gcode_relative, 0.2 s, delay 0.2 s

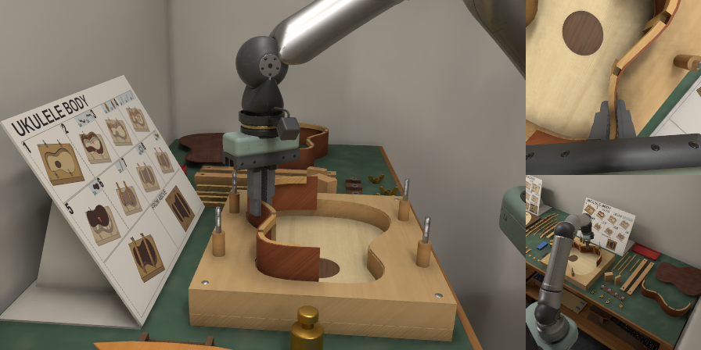R 608 208 91, 0 0 -100, 82 58 0, 9. Base. Camera 545 995 398, 7 -95 -31, -100 -8 1

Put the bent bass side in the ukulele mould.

G91 G1 X-0.1 Y-0.1 Z-3.9 A0.0 B0.0 C0.0 S0.0
